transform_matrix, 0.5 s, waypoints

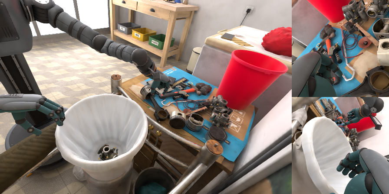R 484 -6 722, 38 15 -91, 12 97 21, 45, tips 15 17 124, 21 77 125, 4 77 125, -12 78 122, -27 80 110. L 572 429 680, 2 5 -100, -33 -94 -5, 25, tips 15 -19 124, 16 -75 125, 6 -44 75, -10 -40 66, -21 -39 59. Camera 847 -25 1085, -47 61 -64, 72 68 12
right matrix: -0.918 0.117 0.378 0.484 0.187 0.971 0.153 -0.006 -0.349 0.211 -0.913 0.722; gripper: 0.045; thumb: 0.015 0.017 0.124; index: 0.021 0.077 0.125; middle: 0.004 0.077 0.125; ring: -0.012 0.078 0.122; little: -0.027 0.080 0.110
left matrix: 0.942 -0.335 0.017 0.572 -0.335 -0.941 0.048 0.429 0.000 -0.051 -0.999 0.680; gripper: 0.025; thumb: 0.015 -0.019 0.124; index: 0.016 -0.075 0.125; middle: 0.006 -0.044 0.075; ring: -0.010 -0.040 0.066; little: -0.021 -0.039 0.059

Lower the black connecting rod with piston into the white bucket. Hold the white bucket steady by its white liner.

right matrix: -0.918 0.117 0.378 0.489 0.187 0.970 0.153 -0.004 -0.349 0.211 -0.913 0.707; gripper: 0.046; thumb: 0.015 0.016 0.124; ring: -0.012 0.077 0.122
left matrix: 0.942 -0.334 0.017 0.572 -0.335 -0.941 0.048 0.429 -0.001 -0.051 -0.999 0.663; index: 0.015 -0.075 0.125; middle: 0.006 -0.044 0.074; little: -0.021 -0.039 0.060
